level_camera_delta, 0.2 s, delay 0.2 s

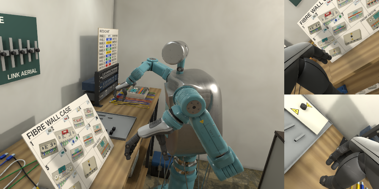R -118 473 1339, -1 100 1, -99 -2 17, 27, tips 15 26 124, 22 68 126, 4 68 126. L 48 375 549, 0 100 0, 100 0 -3, 96, tips 15 12 123, 21 -106 124, 4 -106 125. Base. Camera 574, 2 30 95, 100 -8 0

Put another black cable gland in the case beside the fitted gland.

R499501398499500499499t500501500i500500500m500500500 L500500500500500500500 B500500500
